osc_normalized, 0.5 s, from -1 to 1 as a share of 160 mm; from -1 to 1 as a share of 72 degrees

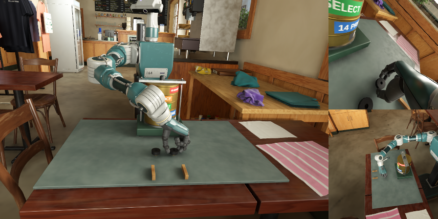R 640 -39 31, 1 -1 -100, -9 100 -1, 30, tips 15 23 124, 24 68 126, 6 68 125, -10 40 66, -21 39 60. Base. Camera 1266 -282 412, -90 28 -33, 28 96 6

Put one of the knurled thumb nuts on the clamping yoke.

[0.000, 0.000, 0.000, 0.000, 0.000, 0.000, 0.76, 0.006, 0.052, -0.010, -0.004, -0.026, -0.010, 0.000, -0.026, -0.009, 0.000, 0.006, -0.013, -0.001, 0.000, -0.013, 0.000, 0.000, 0.000]
